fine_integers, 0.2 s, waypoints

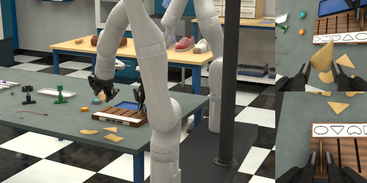R 334 -112 57, 4 50 -87, 100 -8 0, 18. L 432 65 151, 38 -50 -78, -91 -2 -42, 44. Camera -437 1580 672, 41 -87 -28, -91 -42 -1
33381,-11159,5740,-20088,-18535,-5377,1809,43192,6549,15055,19547,-21569,10143,4402

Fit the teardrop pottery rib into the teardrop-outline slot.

33379,-11146,5755,-20117,-18532,-5383,1909,43168,6569,15105,19712,-21501,9971,4039
